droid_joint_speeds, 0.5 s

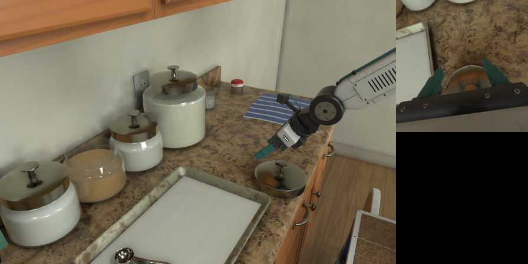R joints 93 -4 136 -1 7 2, 206 -532 105, -4 -65 -76, -100 6 0, 80. Camera 974 -308 586, -76 -44 -48, -50 86 -1

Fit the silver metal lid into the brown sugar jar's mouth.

[0.01, -0.07, 0.27, 0.31, -0.32, -0.31, 0.27]
